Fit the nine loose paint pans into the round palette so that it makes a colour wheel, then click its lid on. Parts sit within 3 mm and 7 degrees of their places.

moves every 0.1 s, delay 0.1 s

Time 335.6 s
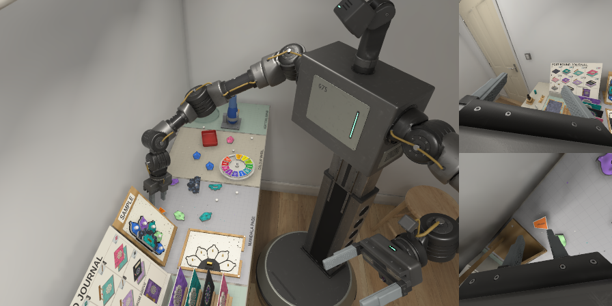C544 R428783466488598485563520575046e474693519 L557657320409515462472544585110e681664333

R500501500
R500505500e500504498 L500505500e500505500
R500513501e500512498 L500513501e500514500
R500521501e500519498 L500521500e500523501
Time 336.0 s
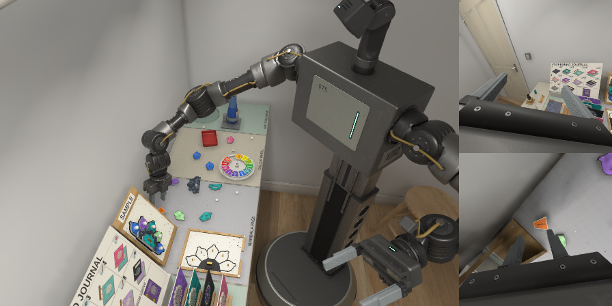C544 R428785466487598485563520575046e474695519 L557659320409515462472544585110e681666333

R500523500e500522498 L500523500e500525501
R500519499e499519499 L500519499e500519500
R500511500e498513501 L500511500e500509499
R500503501500500500500e498506501
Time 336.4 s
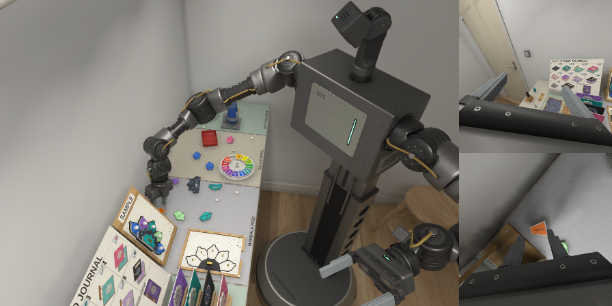C544 R427793466488598485563519575046e474701518 L557667320409515462472544585110e681674334

hold
hold
L500500500
hold
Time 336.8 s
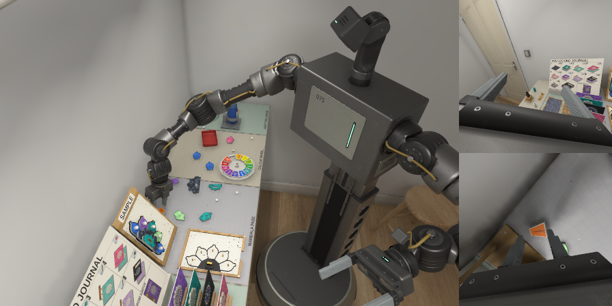C544 R427793467488598485563519575046e474702519 L557667320409515462472544585110e681674333

R500502500
R500507500
R500513500
R500517500
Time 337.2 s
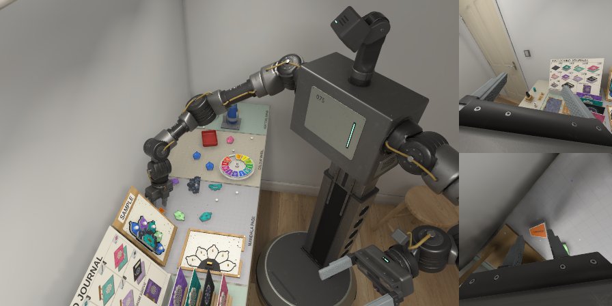C544 R427794466488598485563519575046e474703518 L557667320409515462472544585110e681674333

R500516499
R500511499
R500506500
R500502501
